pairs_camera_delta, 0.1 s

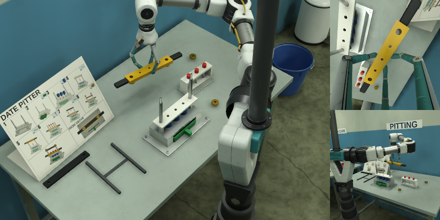R -70 -175 1926, 0 67 74, -60 -60 54, 41, tips 0 -33 199, 21 13 198, -20 13 198. Base. Camera 1503, 0 -68 -74

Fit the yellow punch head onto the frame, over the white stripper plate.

position x=+35 y=+12 z=-58 rotation rx=-0.1 ry=-2.0 rz=-3.0 grip=-15 thumb thumb_x=+0 thumb_y=+15 thumb_z=-3 index index_x=-1 index_y=-10 index_z=-1 middle middle_x=+1 middle_y=-11 middle_z=-1 | base forward=+0 left=+0 turn_left=+0.0
